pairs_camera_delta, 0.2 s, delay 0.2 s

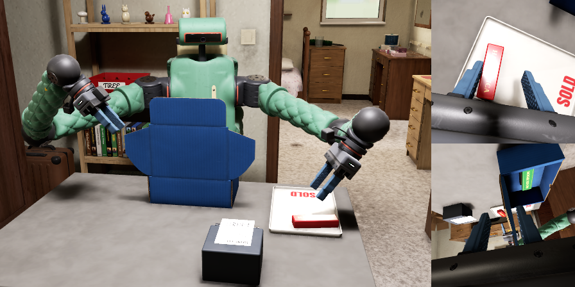R -276 -47 1228, 67 74 11, 17 -30 94, 40. L 265 119 1131, -56 79 25, -2 -31 95, 59. Base. Camera 550, -1 -95 -30

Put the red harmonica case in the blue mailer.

R: position x=+0 y=+0 z=+0 | L: position x=+9 y=+8 z=-15 rotation rx=-0.5 ry=-0.7 rz=-0.5 | base forward=+0 left=+0 turn_left=+0.0
